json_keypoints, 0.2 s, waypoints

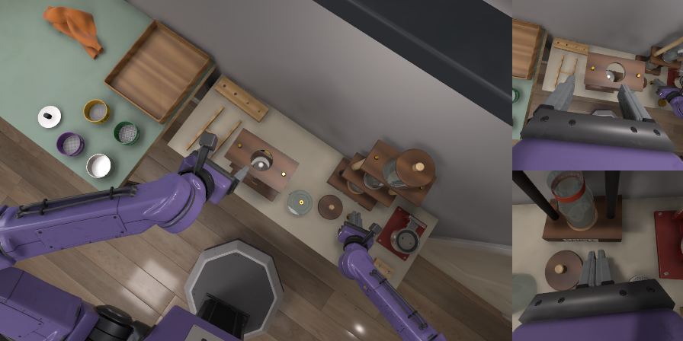R 564 -219 810, 68 4 -73, 5 -100 0, 5. L 496 194 1168, 55 -8 -83, -14 -99 0, 78. Base. Camera 428 89 1794, 13 6 -99, 45 -89 0
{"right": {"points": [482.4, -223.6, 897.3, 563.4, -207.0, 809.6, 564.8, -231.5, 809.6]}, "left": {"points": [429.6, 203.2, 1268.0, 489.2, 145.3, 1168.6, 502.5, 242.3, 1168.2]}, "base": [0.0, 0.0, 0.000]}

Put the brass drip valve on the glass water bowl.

{"right": {"points": [481.6, -222.6, 906.2, 562.7, -207.5, 818.4, 563.9, -227.5, 818.4]}, "left": {"points": [430.0, 203.1, 1268.0, 489.6, 145.1, 1168.6, 502.8, 242.2, 1168.2]}, "base": [-0.1, 0.0, 0.000]}
